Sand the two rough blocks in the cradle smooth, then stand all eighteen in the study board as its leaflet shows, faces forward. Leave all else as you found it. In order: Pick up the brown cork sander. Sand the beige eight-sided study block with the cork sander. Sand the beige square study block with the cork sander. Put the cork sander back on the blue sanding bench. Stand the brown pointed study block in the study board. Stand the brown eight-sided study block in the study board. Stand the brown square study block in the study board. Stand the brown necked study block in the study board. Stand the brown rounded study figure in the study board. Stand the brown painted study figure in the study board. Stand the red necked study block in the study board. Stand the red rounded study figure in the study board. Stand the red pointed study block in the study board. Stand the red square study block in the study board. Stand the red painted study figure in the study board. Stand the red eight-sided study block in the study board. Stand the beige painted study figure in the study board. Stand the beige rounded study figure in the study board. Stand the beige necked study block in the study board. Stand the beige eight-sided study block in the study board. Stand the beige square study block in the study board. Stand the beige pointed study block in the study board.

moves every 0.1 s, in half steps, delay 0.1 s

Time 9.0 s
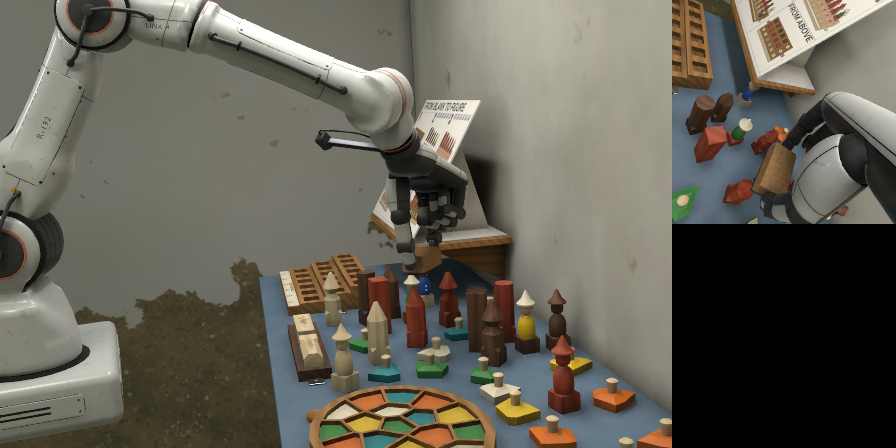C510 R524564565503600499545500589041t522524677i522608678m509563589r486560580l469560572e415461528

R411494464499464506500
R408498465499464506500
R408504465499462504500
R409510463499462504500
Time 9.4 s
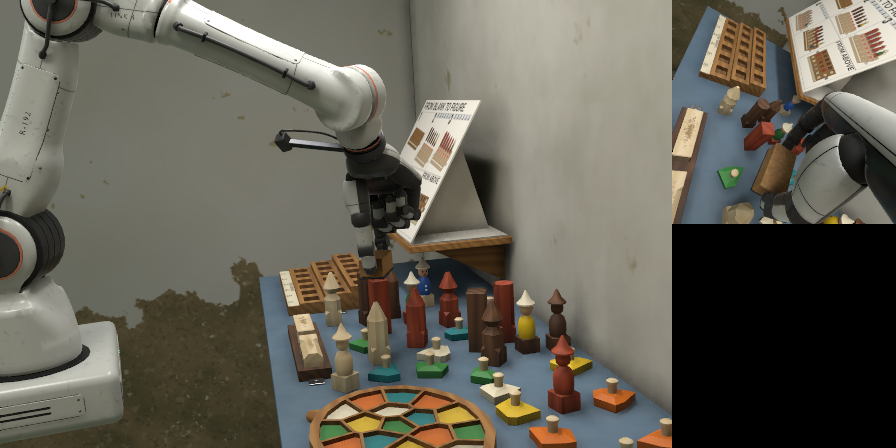C510 R504563558503600499519500598041t522524677i522608678m509563589r486560580l469560572e406458526

R411520464499464506500
R412534466499466506500
R425554472499470506500
R447572480497478506500
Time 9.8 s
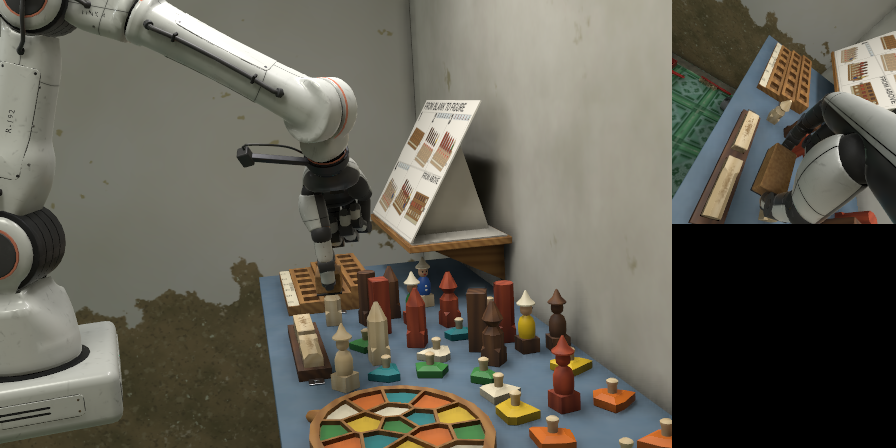C510 R488569551503600500496500600041t522524677i522608678m509563589r486560580l469560572e401456524

R468576487497488506500
R485562494
R496542497500498502500
R498526500
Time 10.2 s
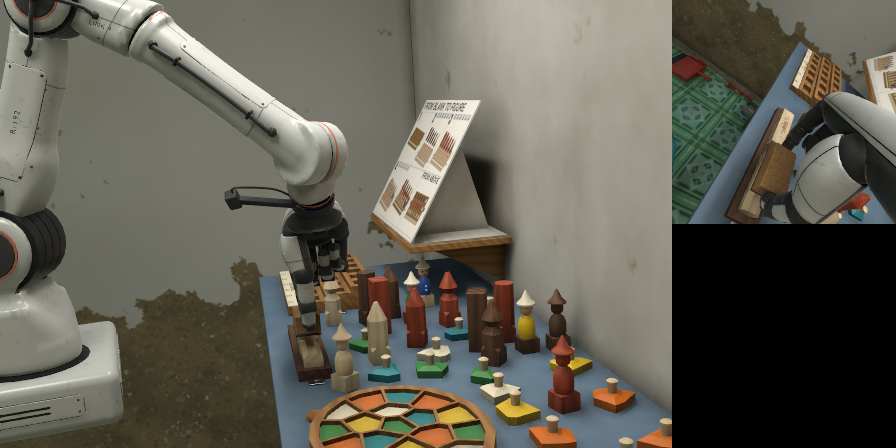C510 R482584549500600499488501599041t522524677i522608678m509563589r486560580l469560572e408458524

R498514500
R498510500
R498508500
Rt504537491m500501500r500501499
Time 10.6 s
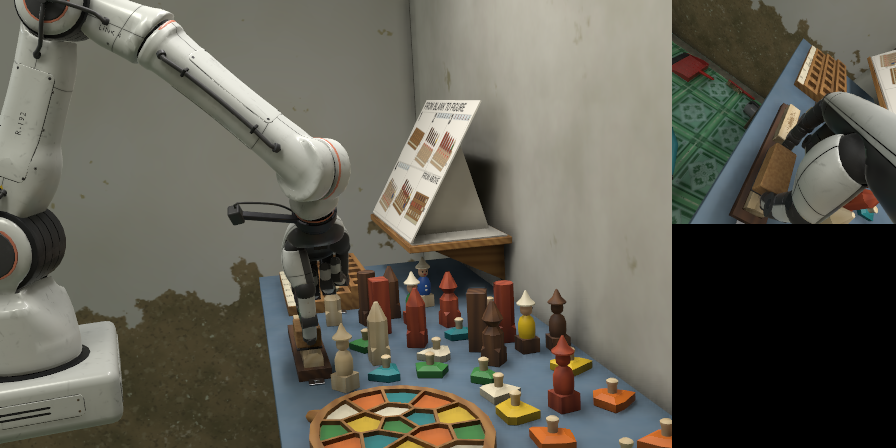C510 R482587549500600499488501599041t522524677i522608678m509563589r486560580l469560572e409459524

hold
hold
R502504486
R503504478
R499504504
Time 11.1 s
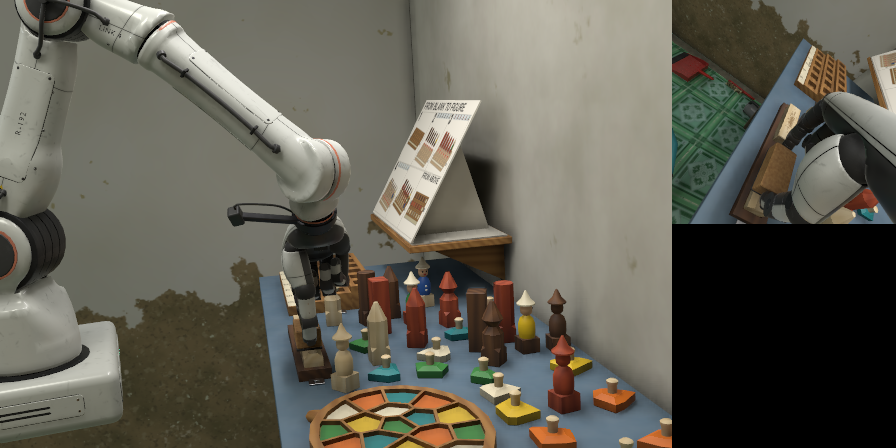C510 R483587547501600499488501599041t522524676i522608678m509564589r486561579l469560572e410459523

R495502532
R497504508
R500504474
R500504490
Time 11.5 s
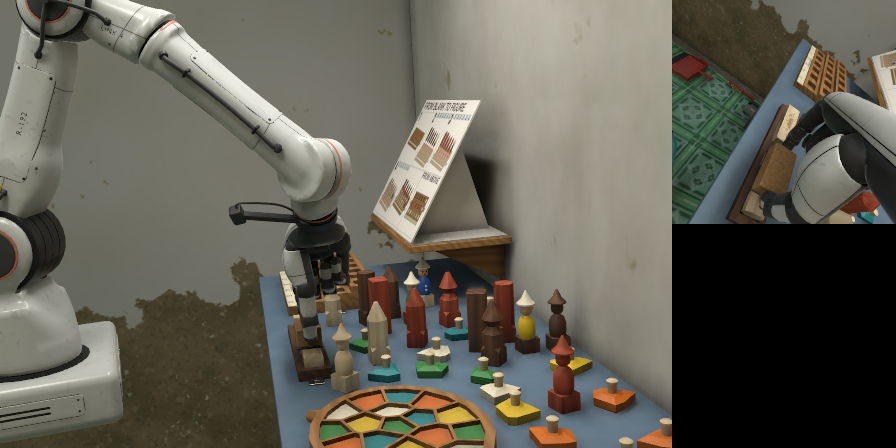C510 R483587549501600499488501599041t523524676i522608678m509564589r486561579l469560572e410459523

R494504525
R497502508
R500504474
R499504492
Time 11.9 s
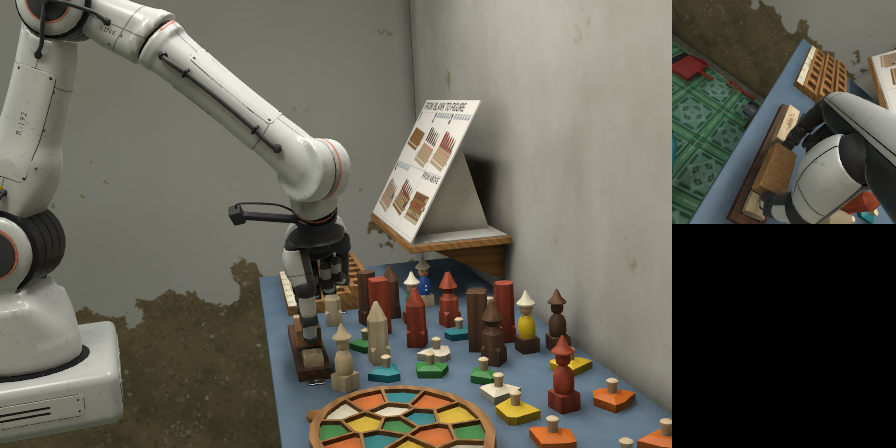C510 R483587549501600499488501599041t523524676i522608678m509564589r486561579l469560572e410459523

R494502525
R497502508
R502504474
R499504492
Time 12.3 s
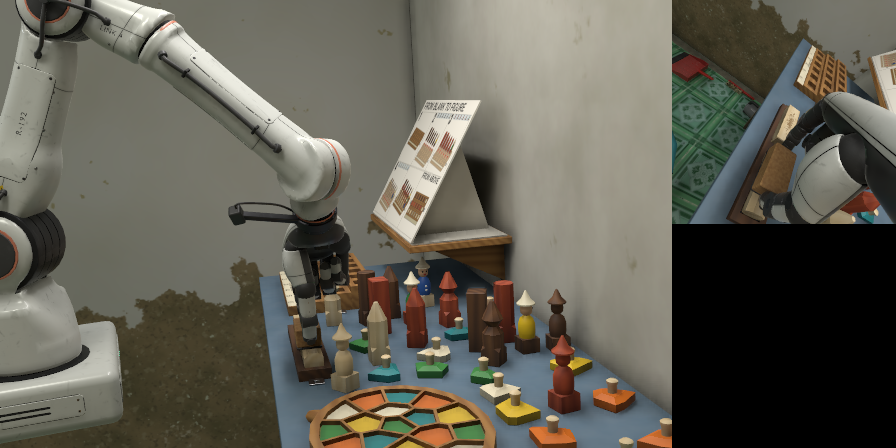C510 R483587548501600500488501599041t523524676i522608678m509564589r486561579l469560572e410459523

R494504525
R497504508
R502504472
R500504490
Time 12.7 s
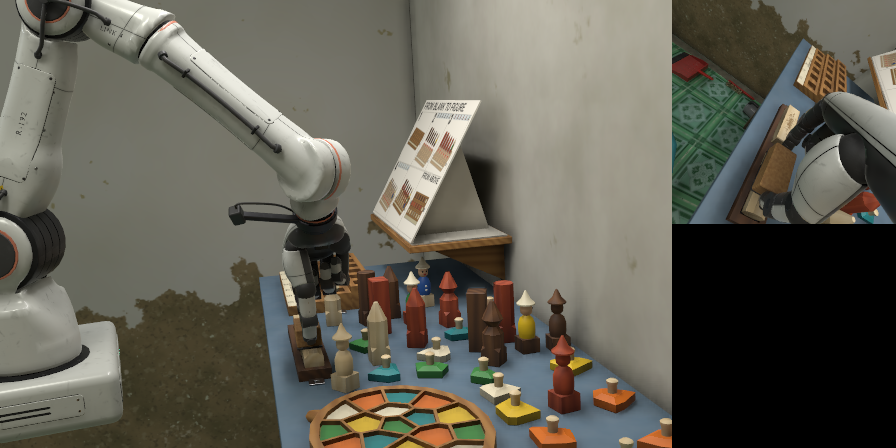C510 R483587549501600499488501599041t523524676i522608678m509564589r486561579l469560572e410459523

R494504523
R497504508
R502504474
R500504490
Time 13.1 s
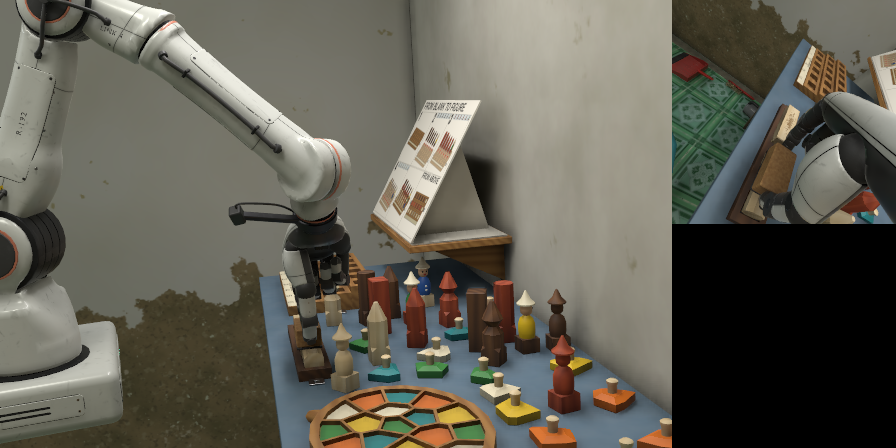C510 R483587549501600499488501599041t523524676i522608678m509564589r486561579l469560572e410459523

R494504525
R495504509
R500504474
R500504490
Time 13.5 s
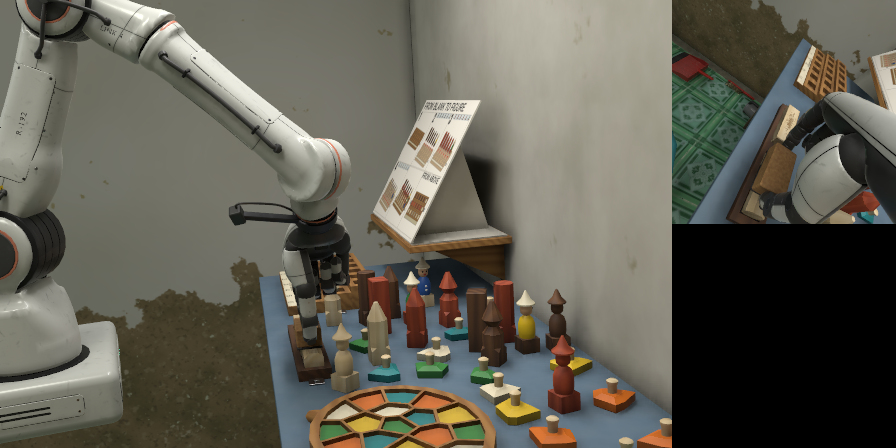C510 R482587549501600499488501599041t523524676i522608678m509564589r486561579l469560572e410459523

R496504526
R496502510
R500504474
R500504490
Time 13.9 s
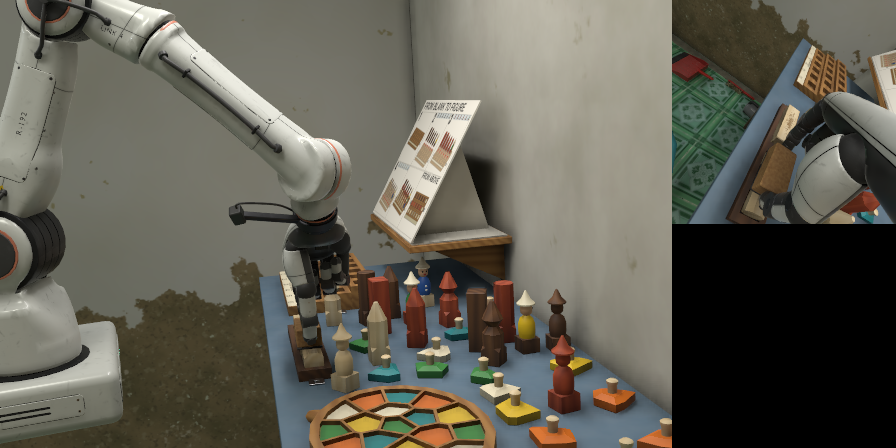C510 R483587549501600499488501599041t523524676i522608678m509564589r486561579l469560572e410459523

R494502525
R496502510
R502504474
R500504490
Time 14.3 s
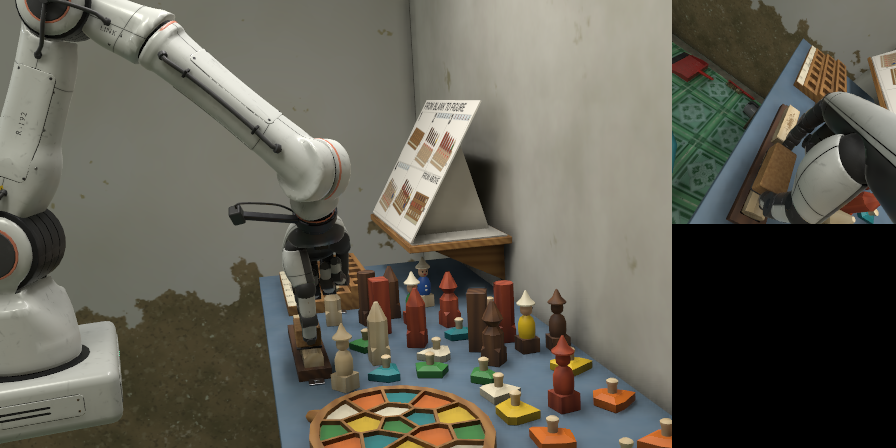C510 R483587549500600499488501599041t523524676i522608678m509564589r486561579l469560572e410459523

R494504527
R493504533
hold
hold
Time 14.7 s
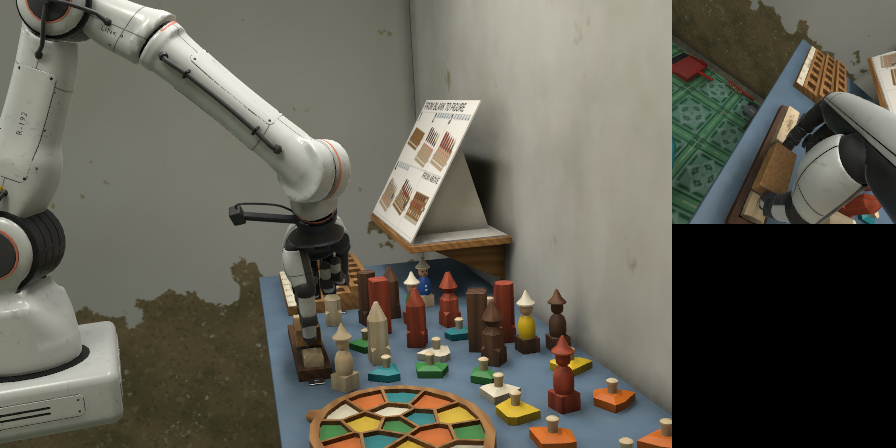C510 R482587552500600499488501599041t523524676i522608678m509564589r486561579l469560572e409459524

R498502500
R498502500
R498492500
R497484506
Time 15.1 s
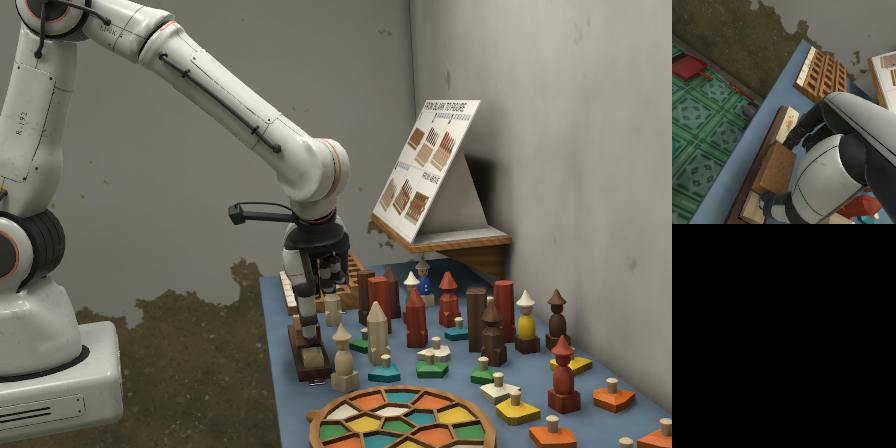C510 R482586552500600499488501599041t523524676i522608678m509564589r486561579l469560572e409459524

R495486532
R491494559
R489500573
R488498575
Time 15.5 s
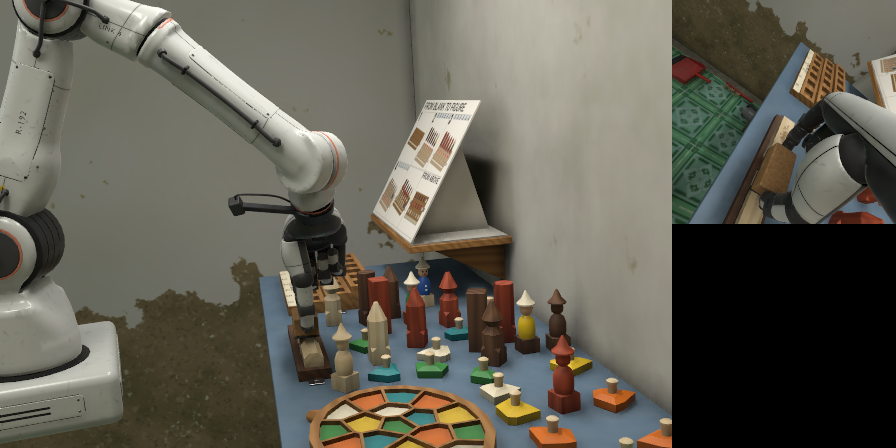C510 R480585565500600498488502599041t523524676i522608678m509564589r486561579l469560572e407458527

R489498573
R489500569
R492510541
R495518517t502537492
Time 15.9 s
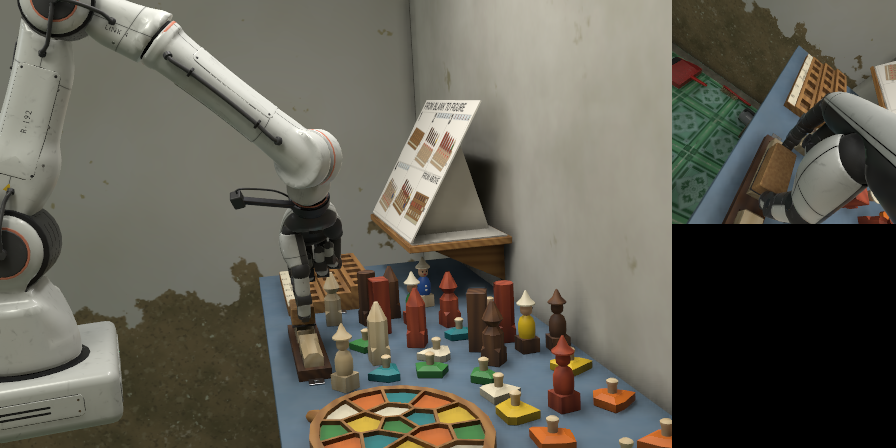C510 R479586577500600498488502599041t523524676i522608678m509564589r486561579l469560572e407458531

R495512521
R495506534
R498506502
R501506466
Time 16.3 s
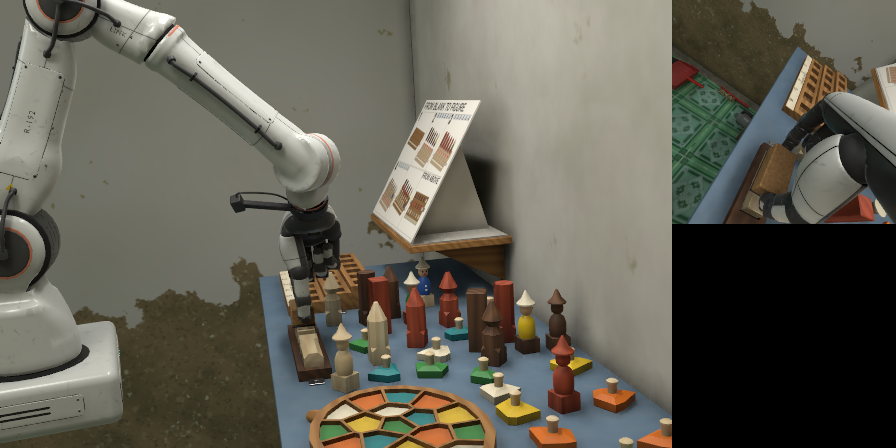C510 R478587580500600499488501599041t522523677i522608678m509564589r486561579l469560572e407458532

R500506488
R494506525
R497506508
R501506470
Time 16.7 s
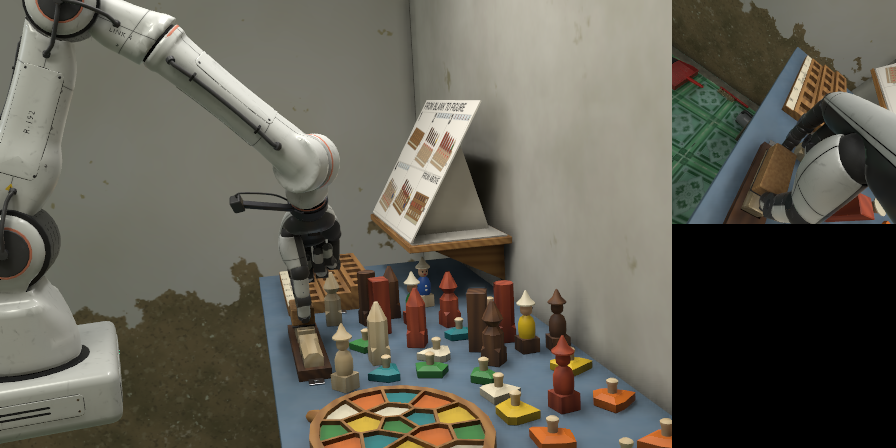C510 R478587579501600499488501599041t522523677i522608678m509564589r486561579l469560572e407458532

R500506490
R494506525
R497506506
R503506468
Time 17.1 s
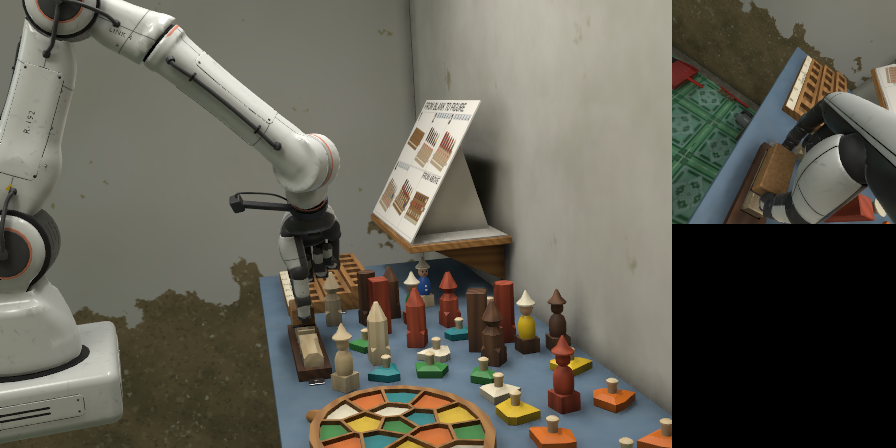C510 R478587580501600499488501599041t522524677i522608678m509564589r486561579l469560572e407458532

R500506490
R494506525
R497506506
R503506470
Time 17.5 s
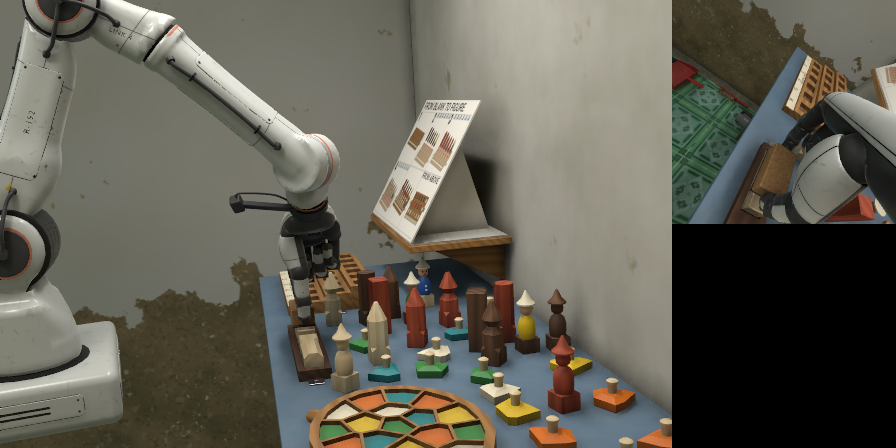C510 R478587580501600499488501599041t522524677i522608678m509564589r486561579l469560572e407458532

R500506490
R494506525
R497506506
R501506468
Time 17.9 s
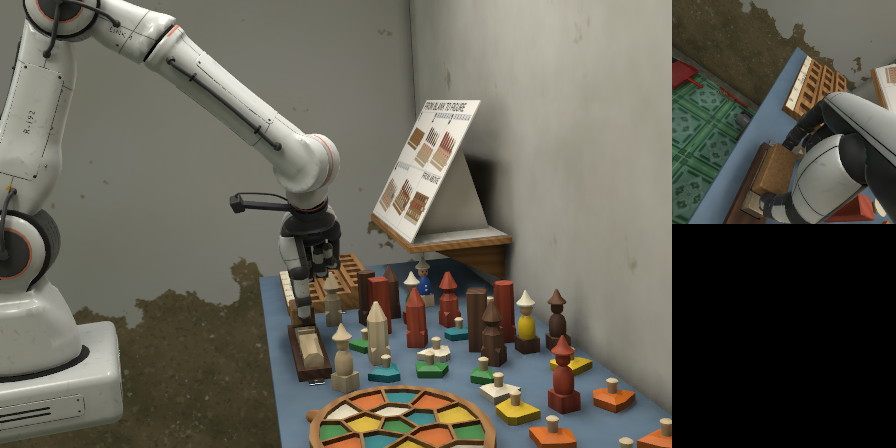C510 R478587580501600499488501599041t522524677i522608678m509564589r486561579l469560572e407458532

R500506488
R494506525
R497506508
R501506470
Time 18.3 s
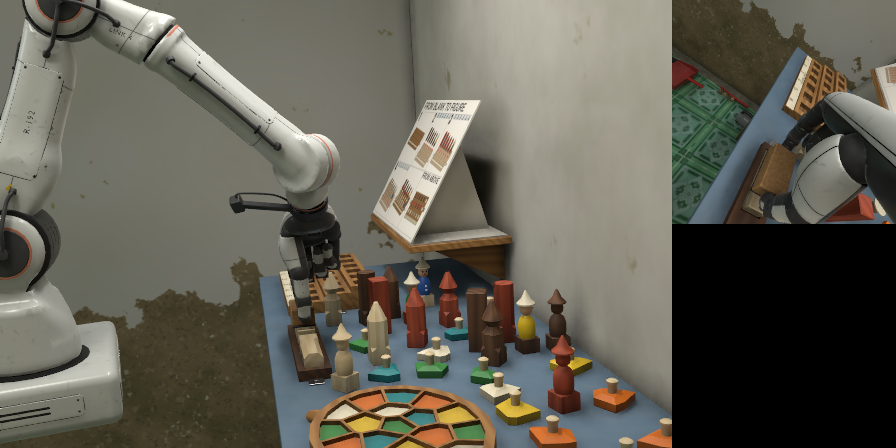C510 R478587579501600499488501599041t522523677i522608678m509564589r486561579l469560572e407458532

R500506488
R496506526
R497506508
R501506470
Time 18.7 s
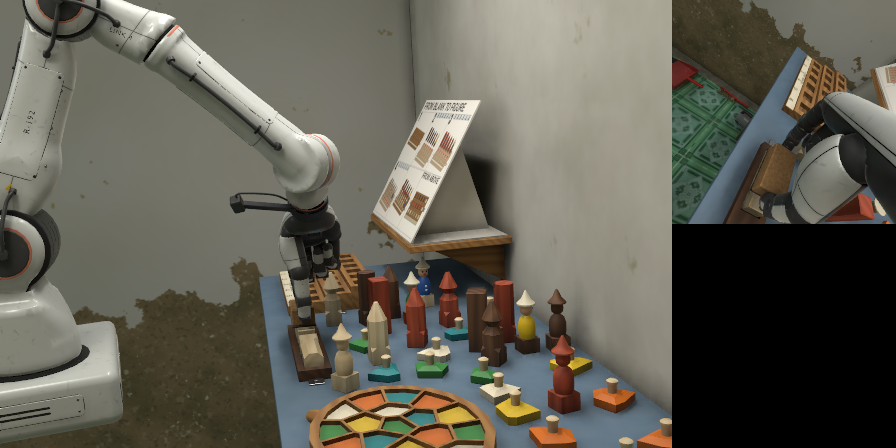C510 R478587580501600499488501599041t522524677i522608678m509564589r486561579l469560572e407458532

R500506490
R496506526
R497506506
R501506468
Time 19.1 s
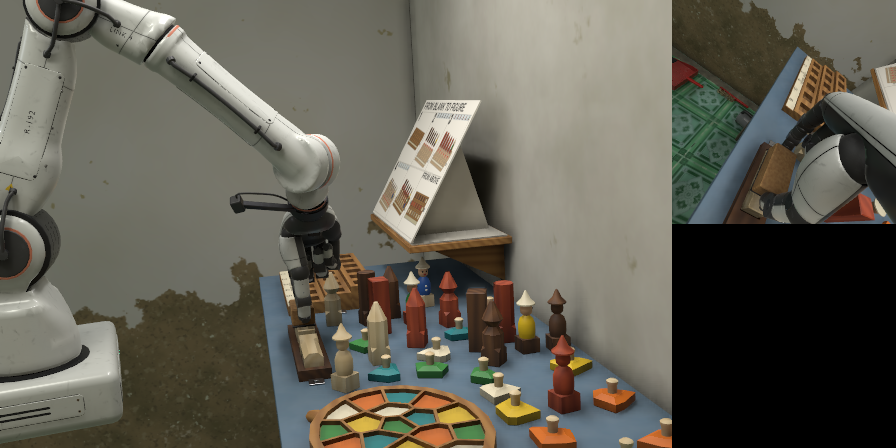C510 R479587579501600499488501599041t522524677i522608678m509564589r486561579l469560572e407458532

R498506488
R494506525
R497506508
R503506466
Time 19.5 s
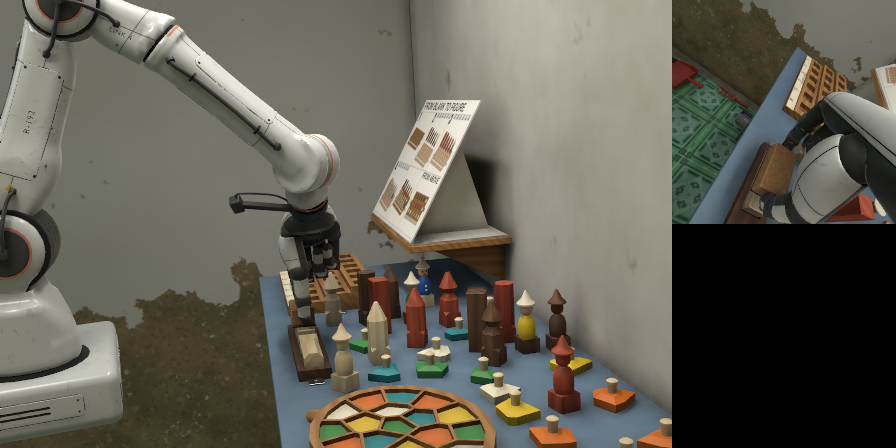C510 R478587579501600499488501599041t522524677i522608678m509564589r486561579l469560572e407458532

R504506460
hold
hold
hold
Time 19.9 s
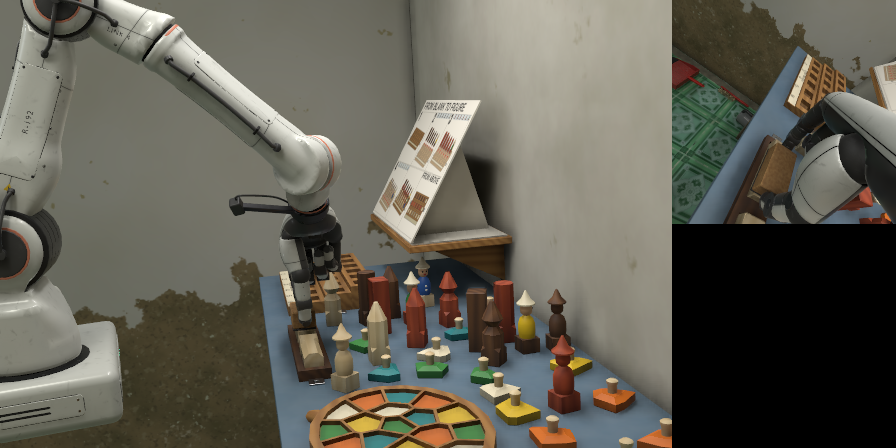C510 R479587576501600500488501599041t522524677i522608678m509564589r486561579l469560572e407458531

R499494496
R499480496
R503460496500502500500
R510444500500504500500
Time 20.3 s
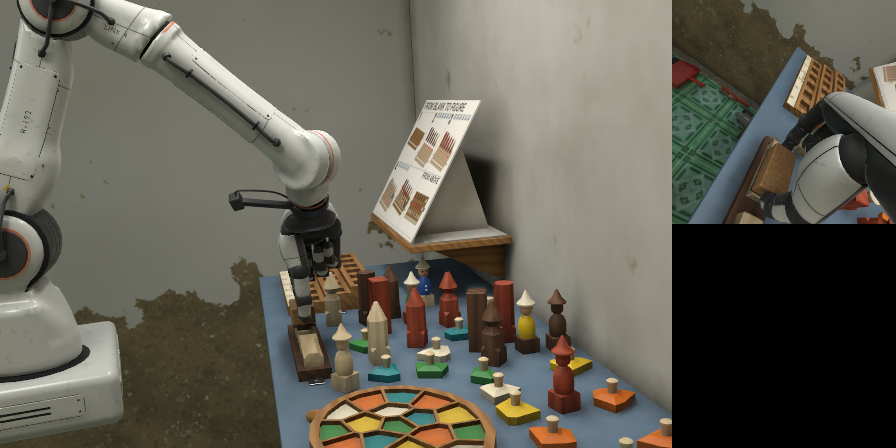C510 R479581575501600499489501599041t522523677i522608678m509564589r486561579l469560572e405457530

R530432501500512500500
R554426502500522500500
R572438503500528500500
R586456505500534500500
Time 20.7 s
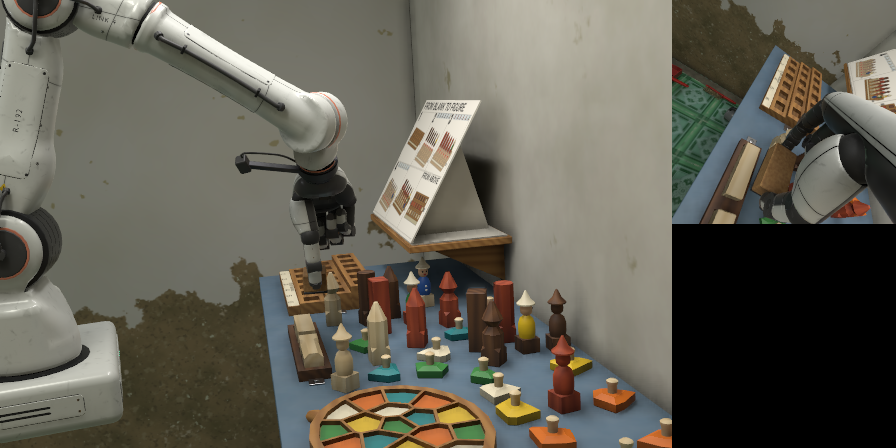C510 R492567576500600499506501600041t522523677i522608678m509564589r486561579l469560572e402457530

R592472506500536500500
R592482506500536498500
R590490506501536496500
R590494506501536496500
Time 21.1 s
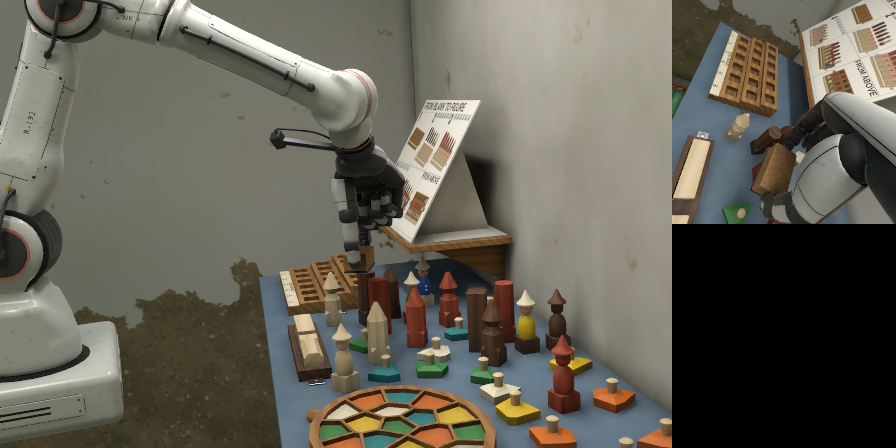C510 R513564578499600499533502594041t522523677i522608678m509564589r486561579l469560572e411460531

R590498506501536496500
R592502506501536496500
R592506506501538496500t504538491
R590508504501538496500
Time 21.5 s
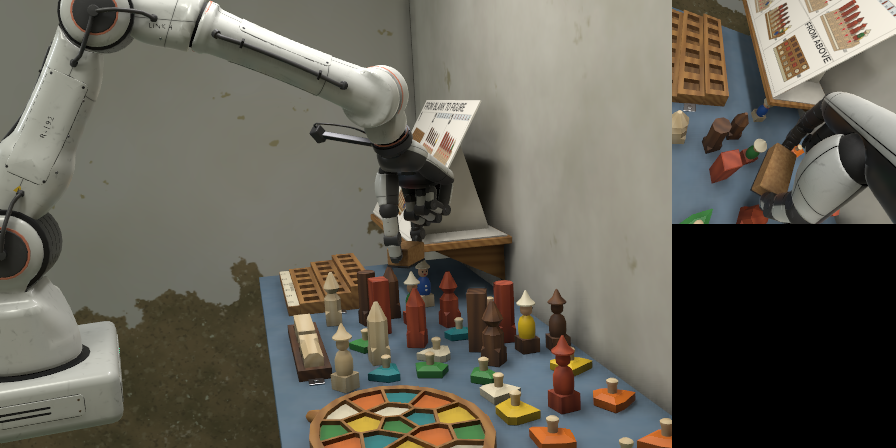C510 R533565579498600499558502581041t522523677i522608678m509564589r486561579l469560572e421465533

R590514504499536494500
R592522506499536494500
R590532508501536494500
R588544506499536494500
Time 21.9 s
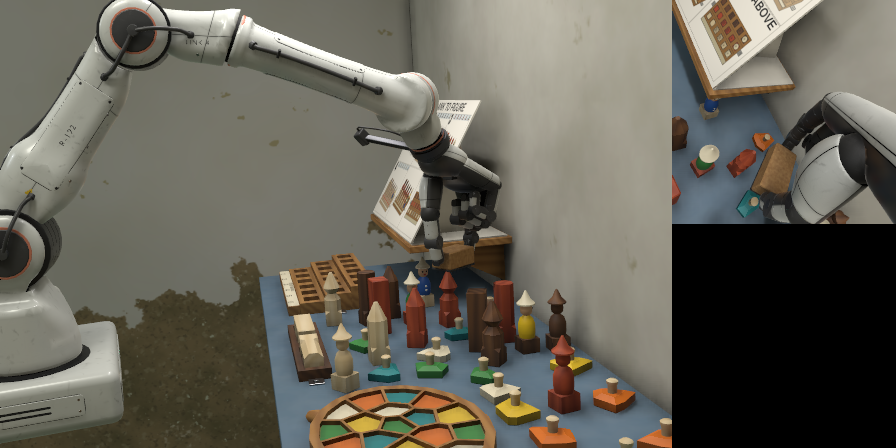C510 R551569580498600499576502565041t523523677i522608678m509564589r486561579l469560572e433473536

R578562504499530496500
R562576506501524496500
R540584504501516494500
R518582503499508494500
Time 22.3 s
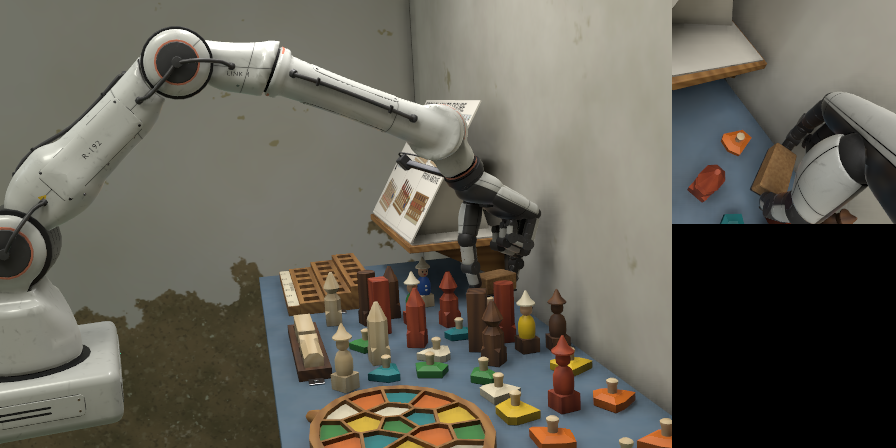C510 R565585581498600499587502550041t523523677i522608678m509564589r486561579l469560572e445484540

R506562501499504496500
R500542500
R498520498
hold
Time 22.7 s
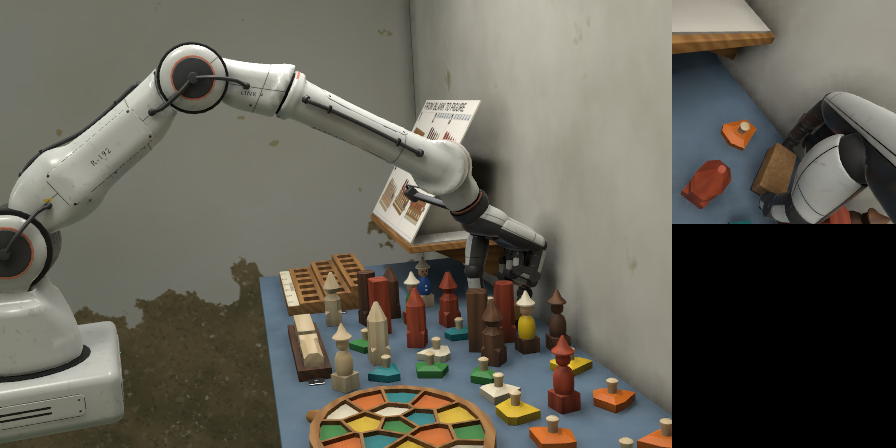C510 R566595582499600499588501548041t523523677i522608678m509564589r486561579l469560572e447487541

hold
hold
R498504500
R498508500500498498500
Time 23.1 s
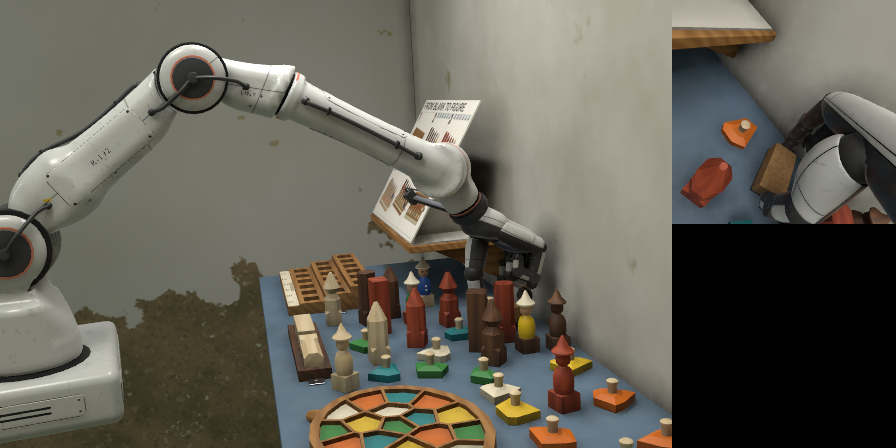C510 R566595581500600499588501548041t523523677i522608678m509564589r486561579l469560572e447487541

R498510500
R500508498
R500504500500498500500
R498502500
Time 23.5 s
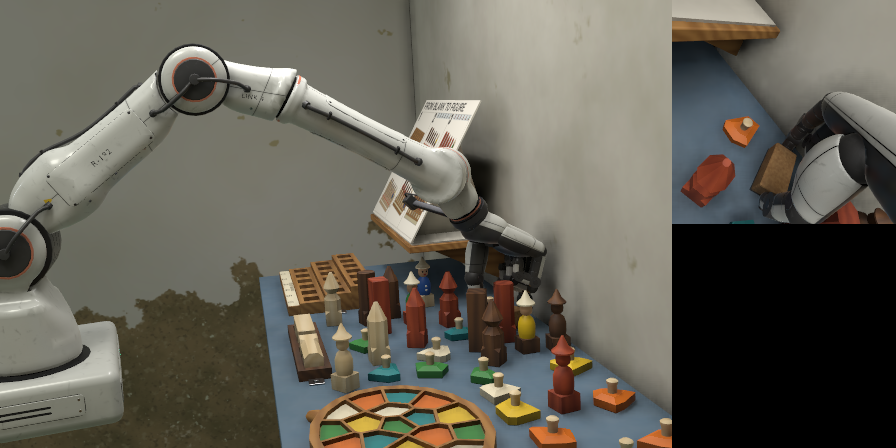C510 R566597582500600499587501550041t523523677i522608678m509564589r486561579l469560572e448488541

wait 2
Rt501519497i501482497
Rt500499500i500499500
Ri500501500
Rt500499500i500502500
Rt500499500i500502500
Rt500498500i500502500
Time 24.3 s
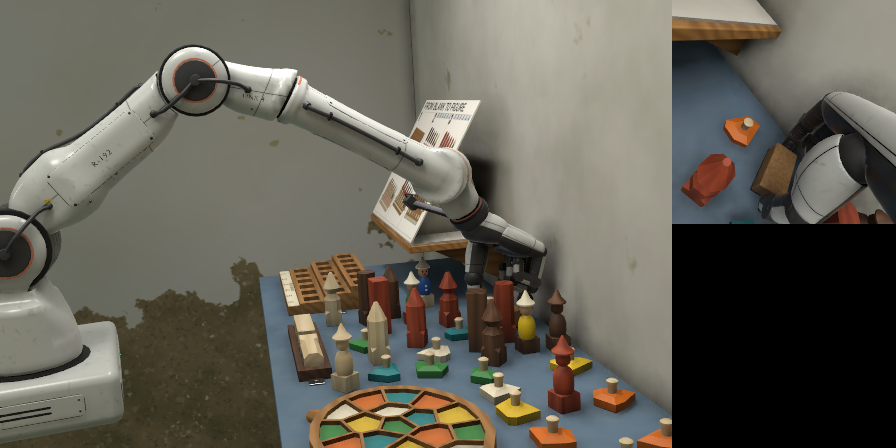C510 R566597582500600499587501550046t523521677i522611678m509564589r486561579l469560572e448488541

Rt499492500i500508500m500498506r500498505l501498504
Rt499493500i500508500m500497510l500498504
Rt499496500i500505500m500497511r500496506l501497508
Rt499500500m500500509r500498507l500499505
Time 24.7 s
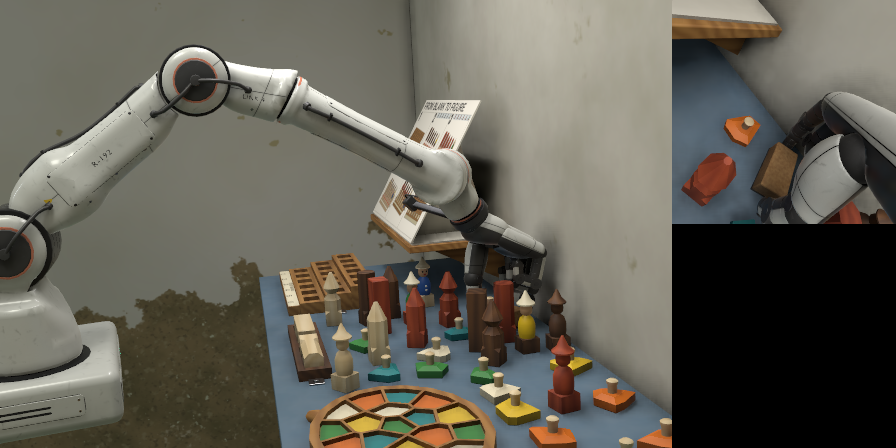C510 R566597582500600499587501550055t522514677i522618678m509561599r486558585l469557577e448488541

R498484500m500501506r500499506l500500505
R498460500m500501504r500500506l500500502
R490432500498496498500r500500503l501500502
R475414504496490497500r500500503l501500502
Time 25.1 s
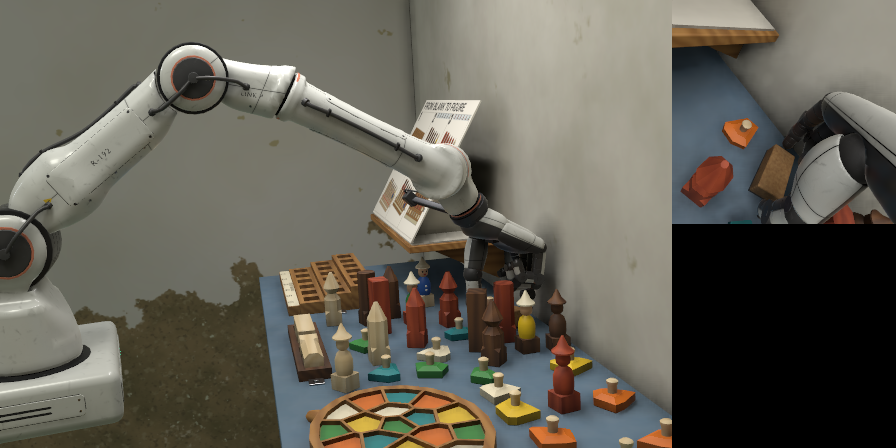C510 R565590582501600498586500551054t521515677i522618678m509562605r486557592l469557582e445485540

R452414509494482497500l501500502
R426430509492472497500l500499502
R406450508491468495500
R398466506491466495500
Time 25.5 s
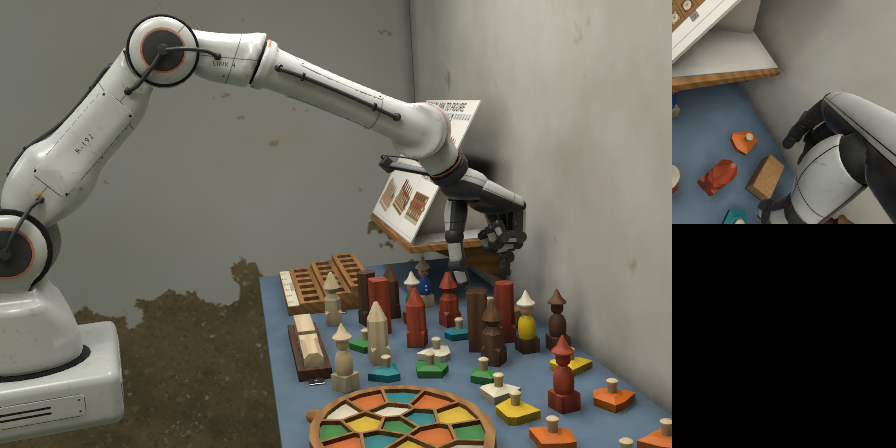C510 R554575583505600494577499563054t521515677i522618678m509562605r486557594l469556584e431472539

R394478508491464495500l501500501
R399486511493464495500
R407492514493464495500l501500500
R421496516493464495500
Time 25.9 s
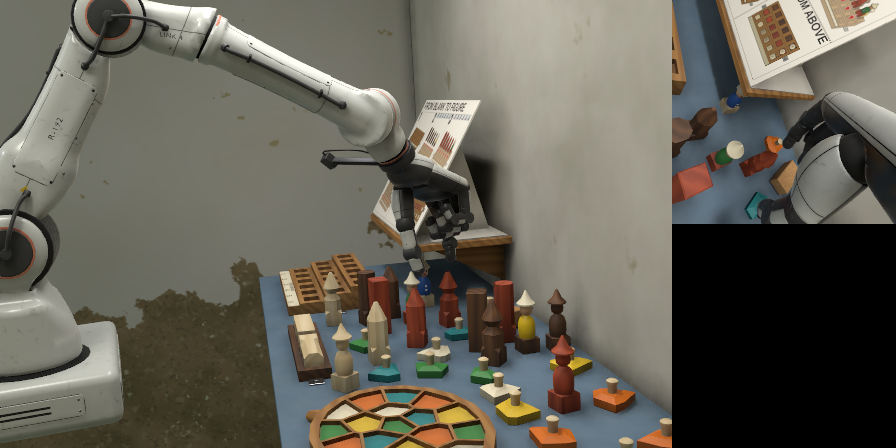C510 R533571585515598491558499581054t521515677i522618678m509562605r486557594l470556585e416462536

R436500522493464493500
R451502529495466493500
R464502535497466493500
R477500541497464491500
